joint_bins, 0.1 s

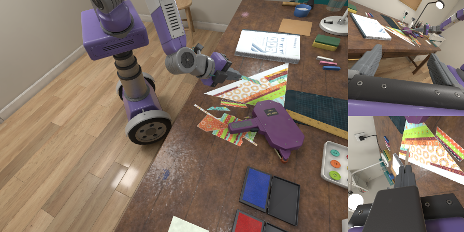R joints 60 36 -20 92 89 59 -49, 350 -640 133, 85 -4 -52, -52 2 -85, 1. L joints 21 45 0 103 63 78 50, 457 88 218, 6 -100 -7, -94 -8 34, 94. Torso joints 194. Camera 29 -1038 564, 13 59 -80, 94 -34 -10

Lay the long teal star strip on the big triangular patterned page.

122 134 131 120 128 121 132 0 128 128 128 128 128 128 128 255 128
